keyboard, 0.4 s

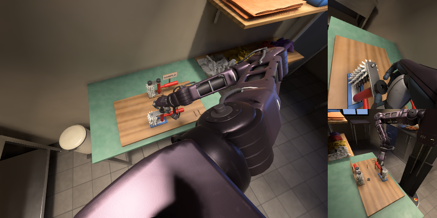R -11 553 289, 1 100 0, -91 1 42, 21, tips 14 16 91, 14 62 91, 5 37 62, -8 34 55, -18 34 48. Base. Head -39 62. Camera 710, 0 88 47, 100 0 0

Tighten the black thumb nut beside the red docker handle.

> r2 w1 q29 middle 0 0 1
